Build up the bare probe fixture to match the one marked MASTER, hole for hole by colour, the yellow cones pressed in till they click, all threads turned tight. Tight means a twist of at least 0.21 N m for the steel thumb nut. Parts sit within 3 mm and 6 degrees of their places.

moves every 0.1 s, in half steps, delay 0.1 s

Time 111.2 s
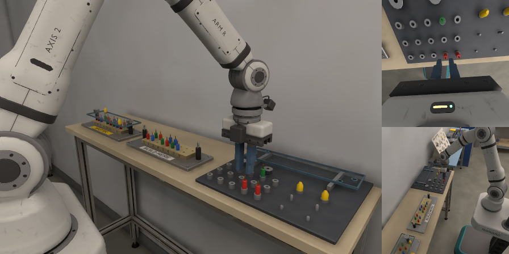C518 R532579405500600500571500430018e467459377

hold
R500512500
R502530501
R502542501
R502544501
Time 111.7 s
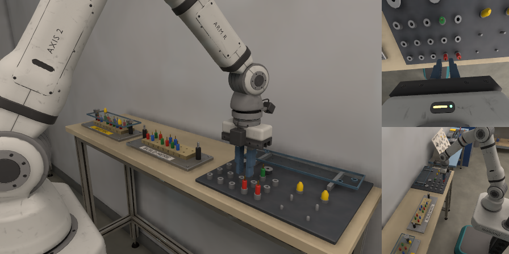C518 R532582405500600500571499430018e469460378

R501534498
R501516498
hold
hold
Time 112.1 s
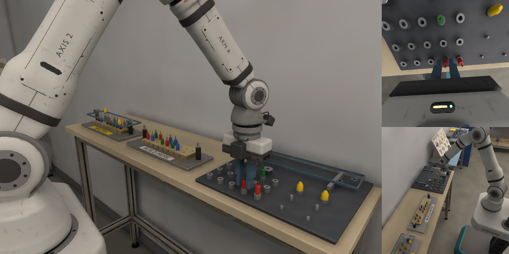C518 R533589405500600499571499430018e473462380

hold
R500500500500500500482
hold
hold
hold
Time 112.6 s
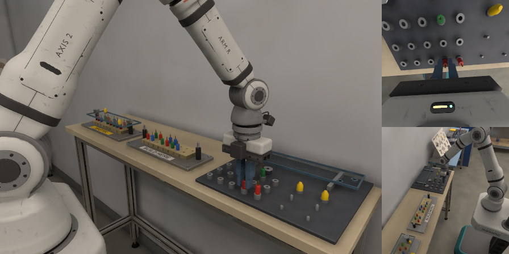C518 R533589405500600500571499430012e473462380

R498496499
R498472499
R497442503
R491422516
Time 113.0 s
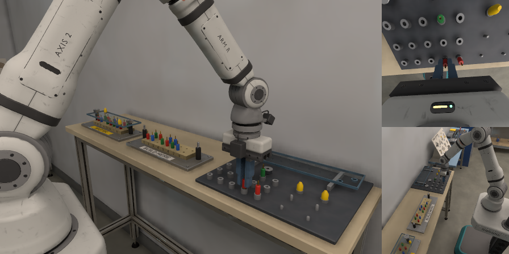C518 R532587405500600500571499430011e472461379

R481420534
R466448563
R453480586
R447498597
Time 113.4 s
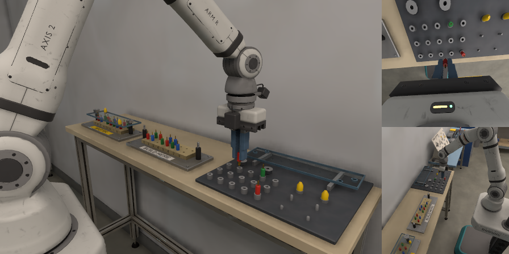C518 R528572412501600499571499430011e462456378

R447500597
R446500594
R447502597
R447502597
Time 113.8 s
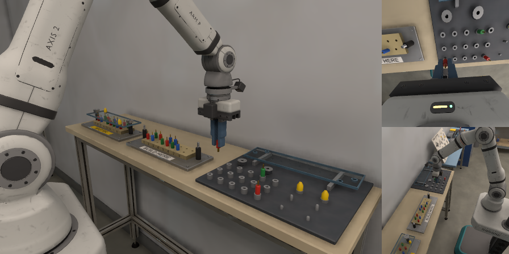C518 R517572433501600499571499430011e458457386

R447500597
R445500596
R446502594
R448508593
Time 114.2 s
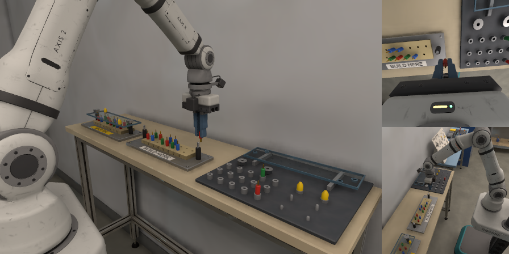C518 R505572454501600499571499430011e455459396

R453520586
R470540558502500501500
R487552527
R498540506
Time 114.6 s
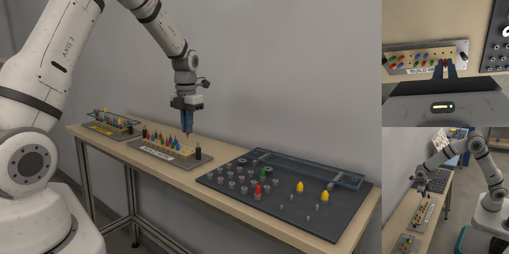C518 R496577471501600499571499430011e454464407

R500518500502500501500
R499504498
hold
R500500500
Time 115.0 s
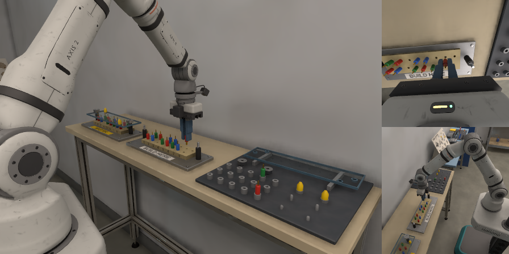C518 R495582472500600500571500430011e455466409

hold
R500502500
R500508500
R500516500
R500520500
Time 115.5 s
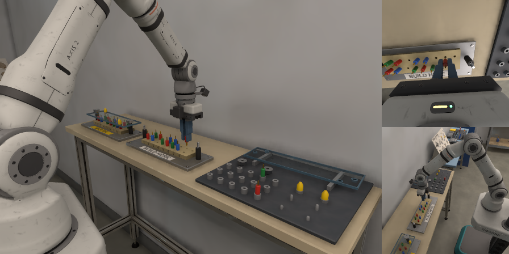C518 R495583472500600500571500430011e456467409

R500520500
R498520499
R500520500
R500514500
